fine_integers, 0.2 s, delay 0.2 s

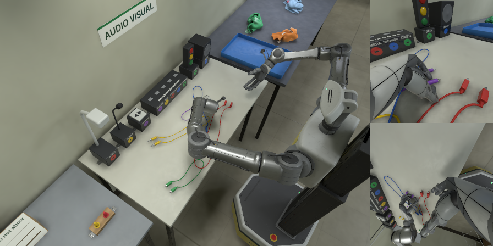R 561 -272 157, 30 95 -8, -3 -8 -100, 104, tips 9 -10 133, 25 112 135, 6 113 135, -11 113 131. L 672 -78 3, -12 -50 -86, -97 25 -1, 11, tips 17 -31 121, 18 -69 123, 7 -47 80, -11 -44 71. Base. Camera 109 852 1206, 40 -46 -79, -76 -65 0
56127,-27154,15653,-16378,2569,-2270,10370,876,-999,13307,2488,11233,13489,649,11276,13532,-1134,11319,13131,67167,-7808,332,16437,-21189,4608,1082,1654,-3098,12128,1809,-6926,12300,672,-4675,7988,-1084,-4381,7097,0,0,0

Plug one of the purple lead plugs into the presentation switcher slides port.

56167,-27162,15655,-16386,2566,-2276,10370,876,-993,13308,2491,11222,13493,655,11266,13535,-1140,11305,13136,67323,-7593,132,16460,-21186,4560,501,1658,-3535,12247,1806,-6527,12401,686,-4690,7916,-1016,-4381,7080,7,-2,0
